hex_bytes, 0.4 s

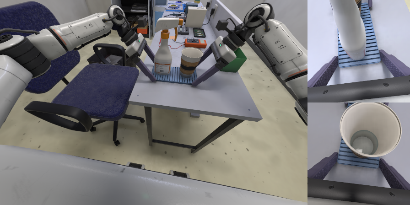R 202 325 420, -48 87 8, 16 0 99, 120. L 8 325 450, 58 81 -10, -16 0 -99, 120. Camera 1093, 0 80 60, 100 0 0

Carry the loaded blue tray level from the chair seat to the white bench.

7F67FB80D81E80E7EC0007F980580C8037F2812000
